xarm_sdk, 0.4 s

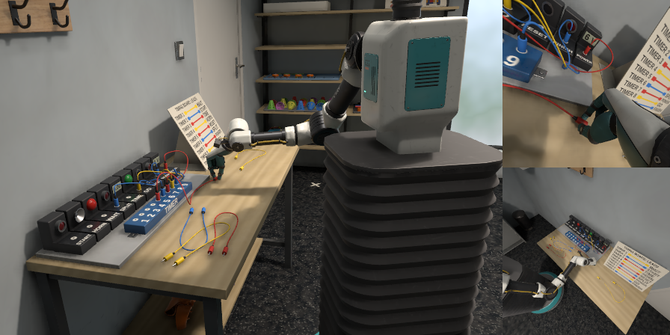R 462 -549 743, 0 1 -100, 76 -65 0, 1, tips 15 35 124, 16 57 126, 6 44 66, -10 41 58, -21 40 53. Base. Camera 456 934 1307, -8 -94 -34, -99 10 -3
arm.set_servo_cartesian([462.2, -549.4, 743.0, -179.8, -0.4, 49.3])
arm.set_gripper_position(7)
arm.move_thumb(15.3, 34.9, 124.3)
arm.move_index(16.1, 57.5, 125.9)
arm.move_middle(6.3, 43.9, 66.0)
arm.move_ring(-9.7, 41.1, 58.0)
arm.move_little(-21.3, 40.5, 52.7)
base.move(0.0, 0.0, 0.0)

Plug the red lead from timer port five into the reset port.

arm.set_servo_cartesian([454.4, -537.1, 754.4, -179.7, -0.4, 36.3])
arm.set_gripper_position(0)
arm.move_thumb(16.2, 44.8, 121.5)
arm.move_index(17.6, 47.7, 122.7)
arm.move_middle(6.3, 44.9, 62.6)
arm.move_ring(-9.7, 41.8, 56.4)
arm.move_little(-21.2, 41.4, 51.4)
